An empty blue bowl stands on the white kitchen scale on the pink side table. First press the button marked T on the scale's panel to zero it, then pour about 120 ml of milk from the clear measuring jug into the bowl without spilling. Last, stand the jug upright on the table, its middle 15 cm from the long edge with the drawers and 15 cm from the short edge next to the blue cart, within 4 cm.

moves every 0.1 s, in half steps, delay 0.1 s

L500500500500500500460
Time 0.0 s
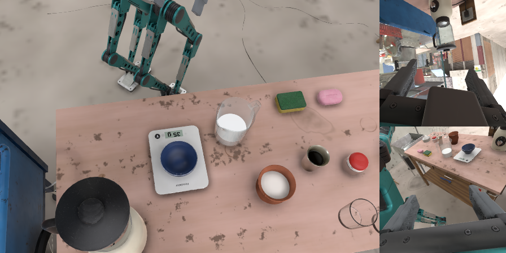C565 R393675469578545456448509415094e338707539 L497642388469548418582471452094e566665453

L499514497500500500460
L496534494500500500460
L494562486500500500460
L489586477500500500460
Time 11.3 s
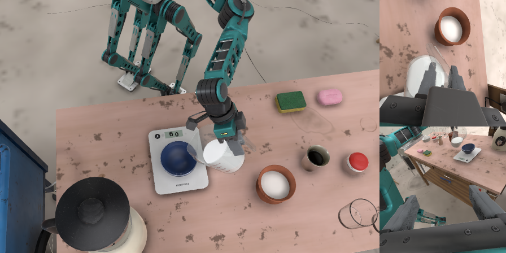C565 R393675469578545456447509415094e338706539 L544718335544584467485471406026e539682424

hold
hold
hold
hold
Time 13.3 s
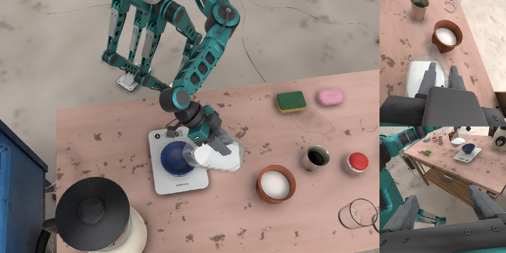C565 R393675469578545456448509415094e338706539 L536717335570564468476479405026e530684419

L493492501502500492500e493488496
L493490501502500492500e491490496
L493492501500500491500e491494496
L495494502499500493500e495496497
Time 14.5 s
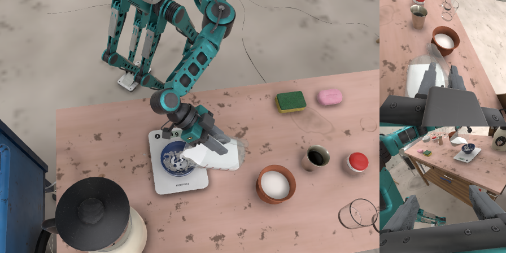C565 R393675469578545456448509415094e338706539 L533715335576557469474483405026e526681417

hold
hold
hold
L497496501501500498500
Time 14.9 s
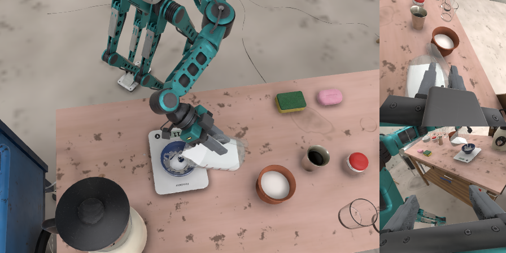C565 R393675469578545456448509415094e338706539 L533715335576556469474483405026e526681417

hold
hold
hold
L499496502499500497500
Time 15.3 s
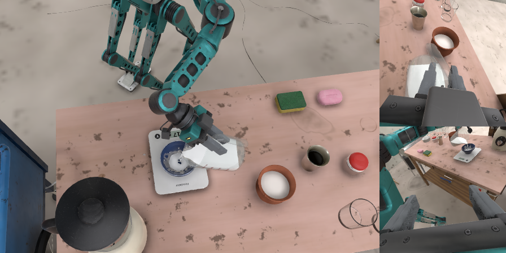C565 R393675469578545456448509415094e338706539 L533715335577556469474483405026e526681417

hold
hold
hold
hold
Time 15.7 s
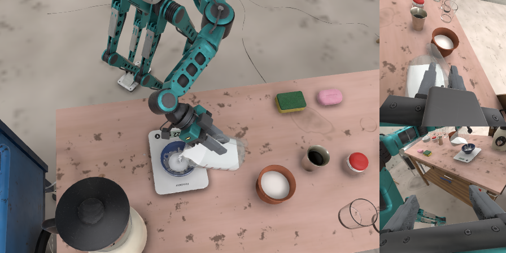C565 R393675469578545456448509415094e338706539 L533715335577555469474483405026e526681417

hold
hold
hold
L496496500502500496500e493494496
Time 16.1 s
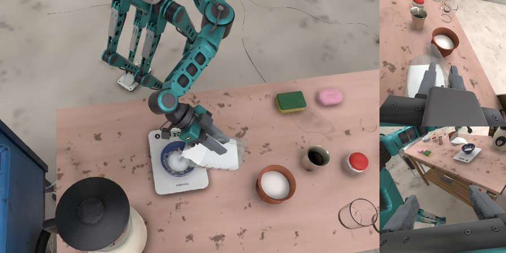C565 R393675469578545456448509415094e338706539 L533715335577555469474483405026e526681417

L494494499501500494500e489492495
Le495490497
hold
L499496502501500498500
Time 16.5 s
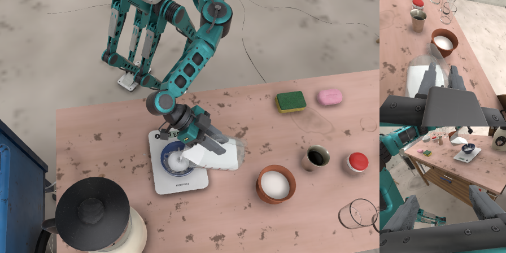C565 R393675469578545456448509415094e338707539 L532714335579553469473484405026e525679416

hold
L497496501
hold
L497496501499500497500
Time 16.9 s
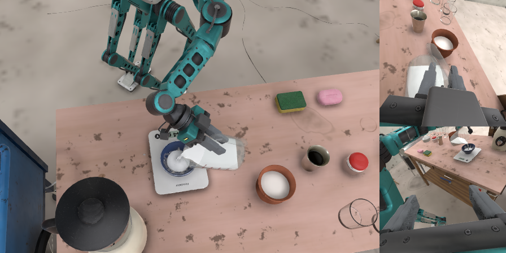C565 R393675469578545456448509415094e338707539 L532714335579553469473484405026e524679416

hold
hold
L499496502
L497496501501500498500
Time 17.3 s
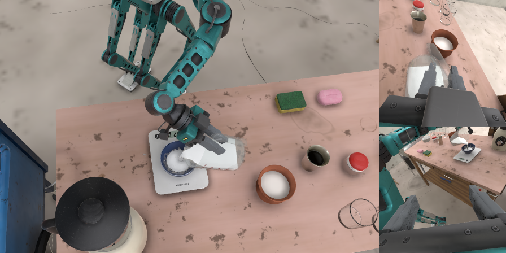C565 R393675469578545456448509415094e338707539 L532714335579552469473484405026e524679416

hold
hold
hold
L499496502499500497500
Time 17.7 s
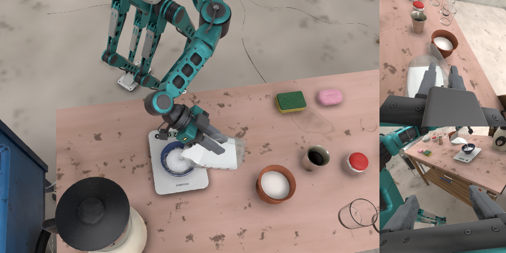C565 R393675469578545456448509415094e338707539 L532714335580552469473485405026e524679416

hold
L497496501501500498500
Le496492498
hold
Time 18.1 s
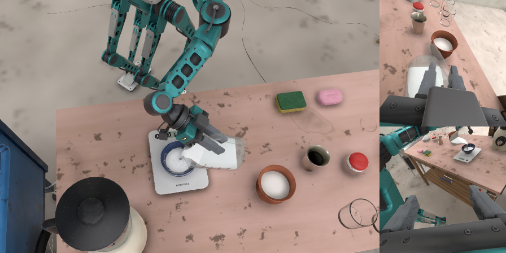C565 R393675469578545456448509415094e338707539 L531713335580551469473485405026e523679416

L500496500499500497500
hold
L497498501
hold
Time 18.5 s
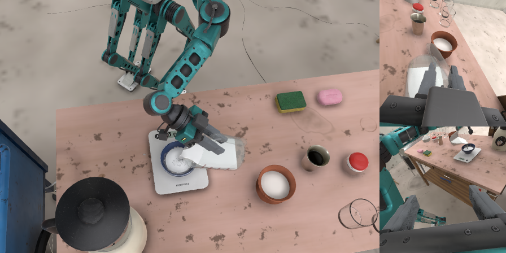C565 R393675469578545456448509415094e338707539 L531713335581550469473485405026e523678416

L499496502501500498500
L499496502
hold
hold
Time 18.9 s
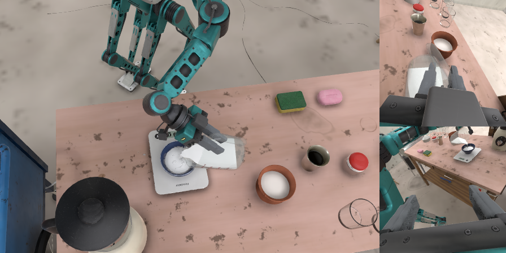C565 R393675469578545456448509415094e338707539 L531713335581550469473486405026e523678416

hold
hold
hold
hold
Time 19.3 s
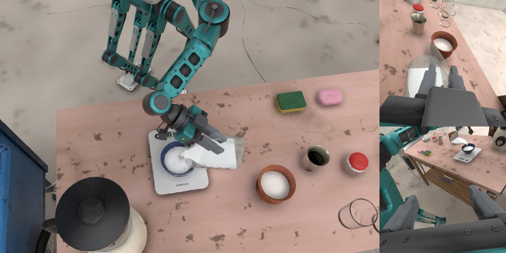C565 R393675469578545456448509415094e338706539 L531713335581550469473486405026e523678416

L498496499499500497500
hold
L497496501
L499496502501500498500
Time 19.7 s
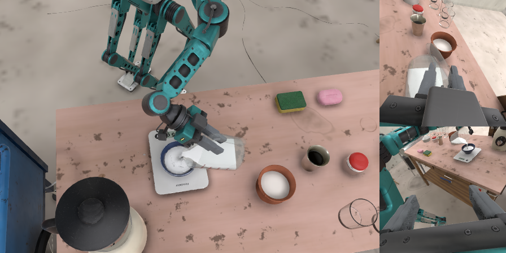C565 R393675469578545456448509415094e338706539 L531713335581549469472485405026e522679416

L499496502
L497496501499500497500
hold
hold
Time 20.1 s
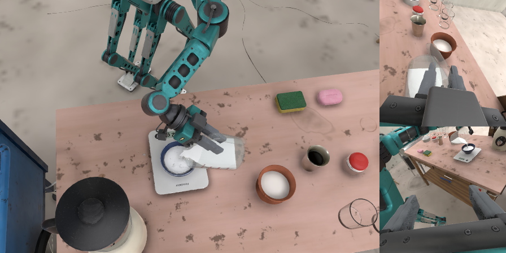C565 R393675469578545456448509415094e338706539 L530713335582548469472486405026e522678416

L506494501502500505500
L513490502500500513500
L521484502499500524500
L526482502497500532500
